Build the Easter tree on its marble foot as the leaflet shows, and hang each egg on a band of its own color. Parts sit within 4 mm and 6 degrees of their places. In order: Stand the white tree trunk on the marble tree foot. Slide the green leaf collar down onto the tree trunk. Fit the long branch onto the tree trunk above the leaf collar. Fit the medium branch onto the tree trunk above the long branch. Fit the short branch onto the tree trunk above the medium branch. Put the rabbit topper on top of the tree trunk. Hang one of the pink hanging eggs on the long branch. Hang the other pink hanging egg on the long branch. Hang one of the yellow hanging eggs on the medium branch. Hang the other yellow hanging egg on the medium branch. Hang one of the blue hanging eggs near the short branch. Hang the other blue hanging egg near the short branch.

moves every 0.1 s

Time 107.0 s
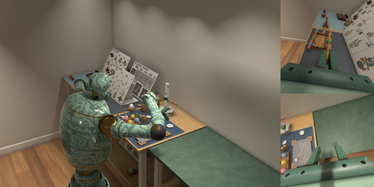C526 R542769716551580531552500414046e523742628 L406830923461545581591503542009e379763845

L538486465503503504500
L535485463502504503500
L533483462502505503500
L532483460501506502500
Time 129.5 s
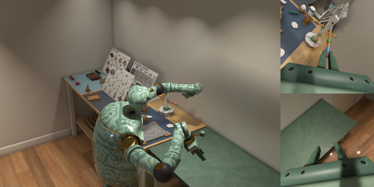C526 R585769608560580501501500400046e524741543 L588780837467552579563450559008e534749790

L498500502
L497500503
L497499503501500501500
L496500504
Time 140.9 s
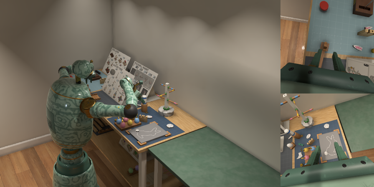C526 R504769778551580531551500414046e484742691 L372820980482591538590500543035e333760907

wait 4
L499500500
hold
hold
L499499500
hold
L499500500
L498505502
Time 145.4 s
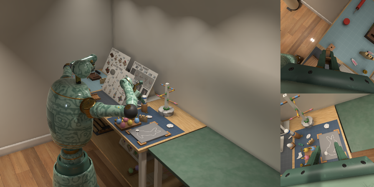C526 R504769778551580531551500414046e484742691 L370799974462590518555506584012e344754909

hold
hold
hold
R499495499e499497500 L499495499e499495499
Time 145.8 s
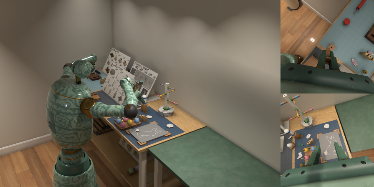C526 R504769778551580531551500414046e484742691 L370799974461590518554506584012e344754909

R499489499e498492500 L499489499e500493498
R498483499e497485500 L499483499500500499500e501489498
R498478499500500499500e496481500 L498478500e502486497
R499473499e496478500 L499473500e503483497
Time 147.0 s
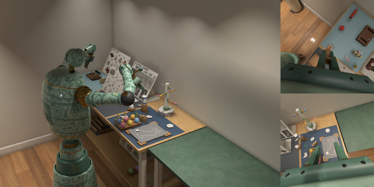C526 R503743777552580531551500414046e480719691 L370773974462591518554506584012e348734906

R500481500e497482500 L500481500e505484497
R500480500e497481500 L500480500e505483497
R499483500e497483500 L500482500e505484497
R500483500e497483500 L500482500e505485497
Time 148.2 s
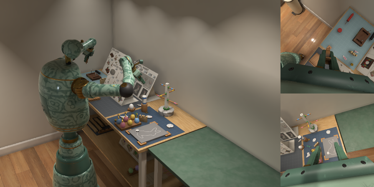C526 R504730778551580531551500414046e478705691 L370761974462591518554506584012e353722904

B500500499
B502498495
B506494490
B509491484
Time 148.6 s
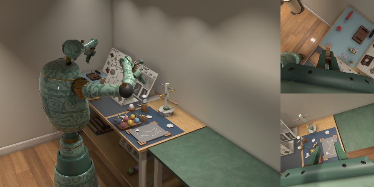C526 R506730774552580530549500413046e478705689 L376761973462591519556506583012e356721903

B511488478
B513486472
B516483467
B518480463
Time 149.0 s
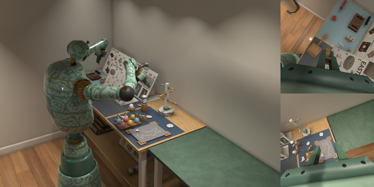C526 R515730759554580525541500409046e479705677 L404761969464591522563506577012e376721901

B520478459
B523475454
B524474452
B525473450
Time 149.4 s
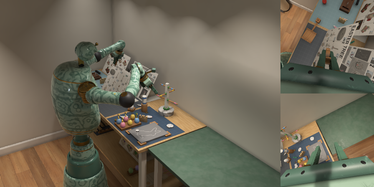C526 R526730733557580517528500404046e479705658 L447761957467591527573506568012e408721894

B526471447
B526470445
B526470445
B527470445
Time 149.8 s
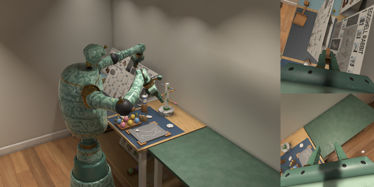C526 R535730700559580507511500401046e476705635 L494761934472591532584506554012e445721880

B526471446
B525471447
B525472448
B524474451
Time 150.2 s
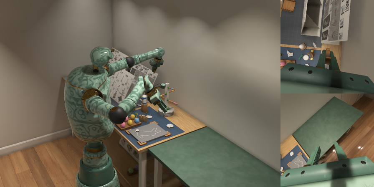C526 R537730672560580498497500400046e469705613 L530761910477591536591506542012e478721860

B523476455
B521477458
L499500501 B518479462
B516482467
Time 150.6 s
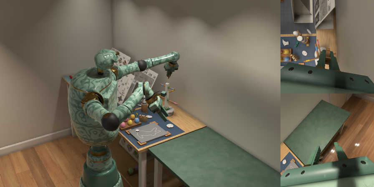C526 R536730644559580490483501402046e461705597 L563761880482591539596507528012e502721840

B514485472
B512488477
B509491483
B506494489
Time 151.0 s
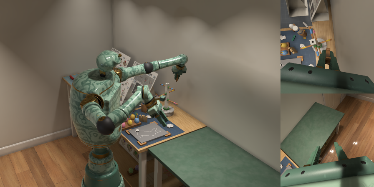C526 R535730632558580487477501403046e455705588 L576761866485590540597506523012e514721828

B503497494
hold
hold
hold
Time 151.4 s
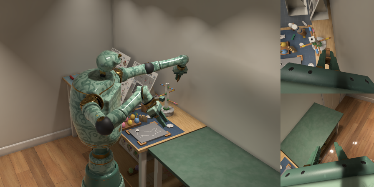C526 R534730630558580486476500403046e454705587 L578761864485591540597506521012e516721826

hold
L498499496500502499500
L496499490499504498500
L494500479497507498500
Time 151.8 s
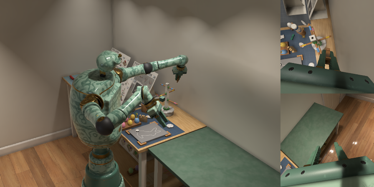C526 R534730630558580486476500403046e455705587 L577761860489591540598504517012e513723829

L494501465495510498500
L497502454494507501500
L501503447493502504500
L501502445493495505500
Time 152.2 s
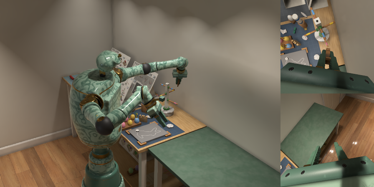C526 R534730630558580486476500403046e455705587 L577762840490594532599507510012e511725831

L496500447494489506500e513486486
L489498457496485505500e508481492
L483497467498483504500e502480498
L480497476499482503500e497481503
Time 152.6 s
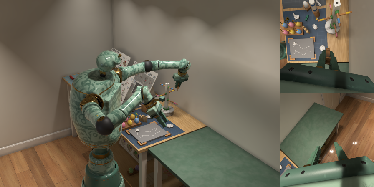C526 R534730630558580486476500403046e455705587 L572762823479594526594512531012e514718828

L480498483500481502500
L480500490501481500500
L481501498502481499500
L483505510502481497500
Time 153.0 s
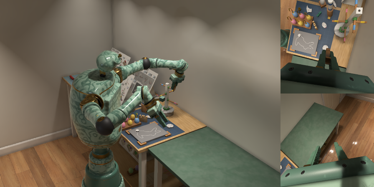C526 R534730630558580486476500403046e455705587 L564762820474594521582509557012e511714832

L487509521503483495500
L495511535503487495500
L504511547503491496500
L511508552504496498500
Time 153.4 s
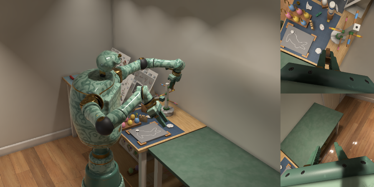C526 R534730630558580486476500403046e454705587 L563767837476595521571502571012e504716837

L514503551505501500500
L511494547506503502500
L506488542506504504500
L502487530505503503500
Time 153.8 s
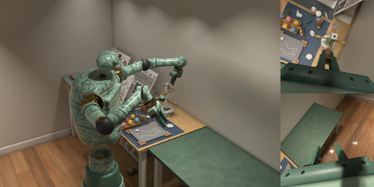C526 R534730630558580486476500403046e455705587 L566764856472592528573501568012e509717834

L500489517504502502500
L499493507503502501500
L500497502
hold
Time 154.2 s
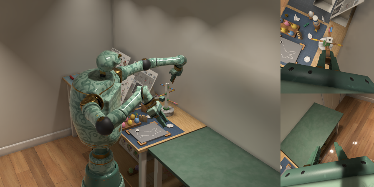C526 R534730630558580486476500403046e455705587 L566762859472591532574500567012e510716833

hold
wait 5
L500500499
hold
hold
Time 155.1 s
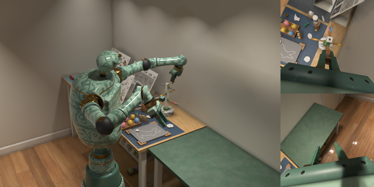C526 R534730630558580486476500403046e455705587 L566762859472591532574500567012e510716832

hold
L496499503
L493499508
L488500514
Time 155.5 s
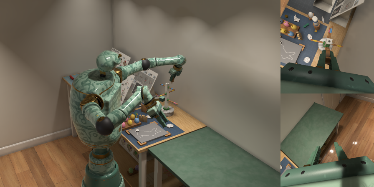C526 R534730630558580486476500403046e455705587 L565762860472591532574500567012e509716834

L485500519
L483500521501499500500
L484501520
L489504514
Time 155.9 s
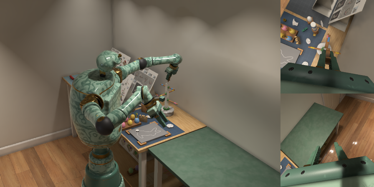C526 R534730630558580486476500403046e455705587 L557763870471590532574499568012e502717839

L494506507
L498504502
hold
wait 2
L500500500
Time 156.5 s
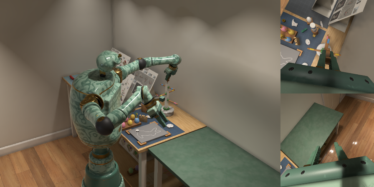C526 R534730630558580486476500403046e455705587 L557764871471590532574499568012e501717840

L500502500
L499502500
L499502500
L499503500
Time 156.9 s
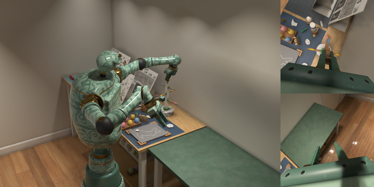C526 R534730630558580486476500403046e455705587 L556765871471590532574499568012e501718840

L500504500
L500505500500501499500
L500505500
L499505500
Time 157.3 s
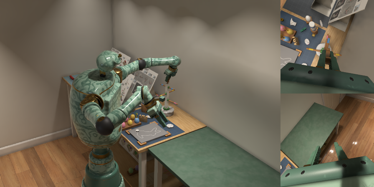C526 R534730630558580486476500403046e455705587 L557767871472590532574499567012e500718840

L500505500
L500505500
L500505500
L500504500
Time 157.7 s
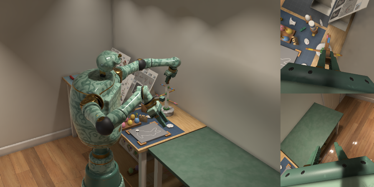C526 R534730630558580486476500403046e455705587 L557770871472590532574499567012e500719840

L500503500
L500503500
L500503499
L500500500
